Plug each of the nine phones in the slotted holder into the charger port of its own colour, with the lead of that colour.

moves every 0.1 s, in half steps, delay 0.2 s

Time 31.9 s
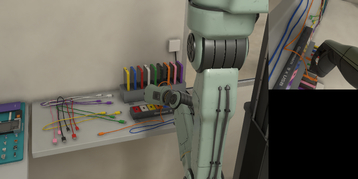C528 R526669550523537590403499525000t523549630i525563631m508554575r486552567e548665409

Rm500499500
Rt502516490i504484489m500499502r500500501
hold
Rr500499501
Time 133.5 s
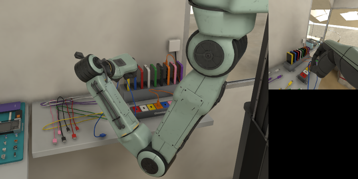C528 R491631515504580560579461547000t522547629i525562631m508554576r486551567e517659433

R571570520488512513500
R569570519487514512500
R570570517485514511500
R569570519484514509500
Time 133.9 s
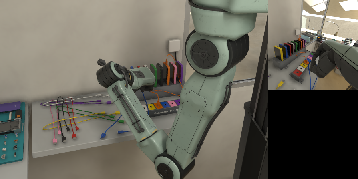C528 R507647519501585552587473542000t522547629i525562631m508554576r486551567e530663430

R571570520481516510500
R571570520479516508500
R569570519479516505500
R566568519479518505500
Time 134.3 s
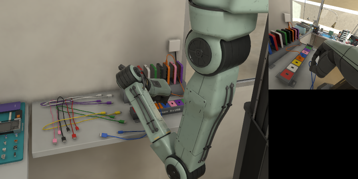C528 R522663523499592540593486534000t522547629i525562630m508554576r486551567e538664428

R565566520478518504500
R561560519479516503500
R553554515483514501500
R543546514486512501500
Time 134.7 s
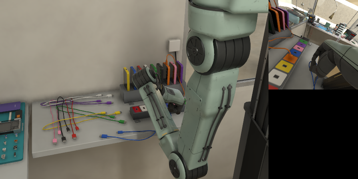C528 R537679526499597524597496523000t522547629i525562630m508554576r486551567e541664431

R535536512489510501500
R526526507492506500500
R517518505494504500500
R510510504496504499500
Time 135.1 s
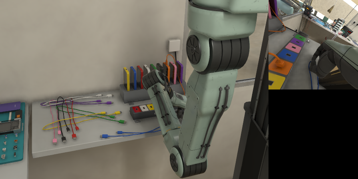C528 R547689529499599514599499515000t522547629i525562631m508554576r486551567e542664435

R506506502
hold
hold
hold
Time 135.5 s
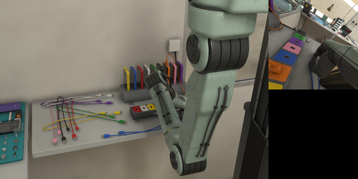C528 R549691529499599511599500513000t522547629i525562631m508554576r486551567e542663437

hold
Rt501510494i501492495m500500501r500500501
R500498500t501502497i500500498m500499506r500498505
Rt500494499i499509500m500500507r500497509
Rt500491499i498512500m500499507r500500508
R500498500i498511501r500499507
R499494499m500500503r500499505
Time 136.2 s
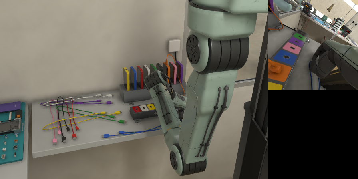C528 R549691529499599511599499513000t522547628i525564629m508553580r486549572e542663437

R496486499500496500500i500501500m500500503
R490480496500492500500m500500505r500500501
R477474490501482501500m500500503
R461468484503472500500m499500502
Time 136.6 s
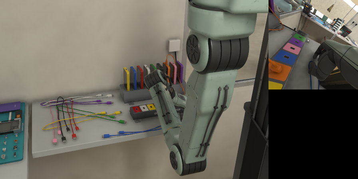C528 R548690529499599511599499514006t522539628i524575631m508553585r486548580e542663437

R443468476501462499500m499500501
R426470472500452500500
R412476467499444501500m500500501
R403484462497440500500
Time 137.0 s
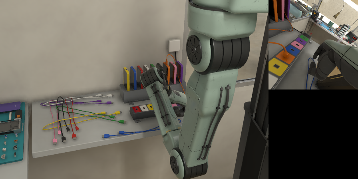C528 R540683526497599512594499534006t522538628i524574630m508553589r486548580e542664432

R397490462499438501500
R396494461497436503500
R396496461497436503500
R394496462499436504500
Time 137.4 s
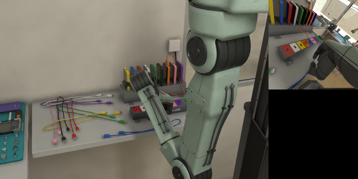C528 R518679518493599509570499572006t522538628i524574630m508553589r486548580e543665424

R396496464500438503500
R402498463500440503500
R415504470499448504500
R431510476499458504500
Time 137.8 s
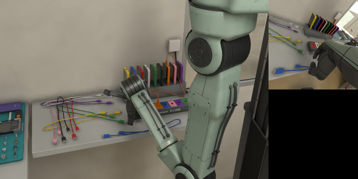C528 R495678509490599504528499596006t522538628i524574630m508553589r486548580e544665420

R449514482499470504500
R467516489499480501500
R483516495499490501500
R493512499
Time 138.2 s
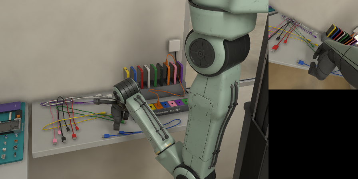C528 R479679503488599500495500600006t522538628i524574630m508553589r486548580e544665420

R500508500
hold
R500500500
hold
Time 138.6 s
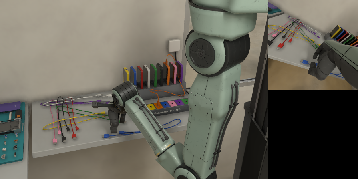C528 R477682503488599499491500600006t522538628i524574630m508553589r486548580e544666419

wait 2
R500514500
R499528499500504500500
R499538499
R496540499500504500500
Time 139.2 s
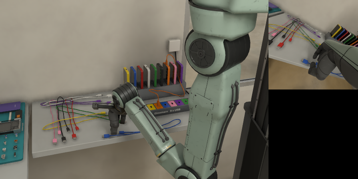C528 R477684503488599499492500600006t522538628i524574630m508553589r486548580e545666419

R497532500
R497518500
R500508500
hold
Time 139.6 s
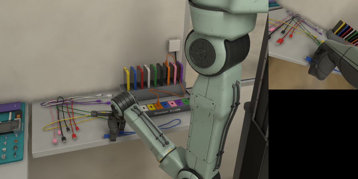C528 R476692502488599499494501600006t522538628i524574630m508553589r486548580e547666417

Rt500500501
hold
Rt500501501i500499501
Rt500504501i500496501
hold
Rt500504500i500495500
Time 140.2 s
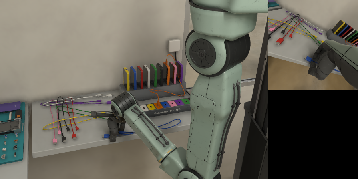C528 R476692502488599499494500600005t522539628i524574630m508553589r486548580e547666417

Rt500503500i500495500
Ri501495500
Rt500503500i500495500
Rt500503500i500496500
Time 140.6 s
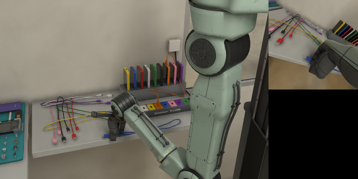C528 R476692503488599499494500600000t522544628i525568630m508553589r486548580e547666417

Rt500503500i500497500
Rt500503500i500496500
Rt500504501
Rt500504500i501496499
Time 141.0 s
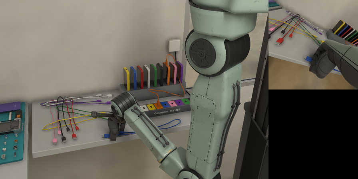C528 R476692503488599499494500600000t522546628i525564630m508553589r486548580e547666417

Rt501506497i501494497
Rt503517490i504483489m500500497r500500497
Rt505527481i506474480m500500496r500500496
Rt505529479i507473478
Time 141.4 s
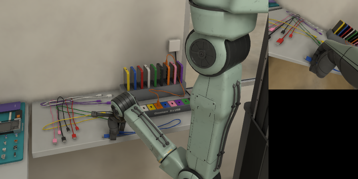C528 R476692502488599499494500600000t522547629i525563631m508553589r486549580e547666417

Rt505529479m500500496r500500497
Rm500500496r500500497
Rt505529479r500500497
Rm500500496r500501497
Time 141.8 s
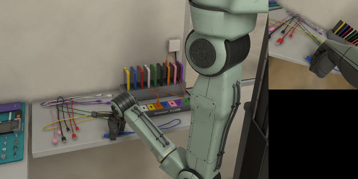C528 R476692502488599499494500600000t523548628i525562630m508553584r486549575e547666417

Rm500500496r500501497
Rr500501497
Rm500500497r500501497
Rm500501497r500501497
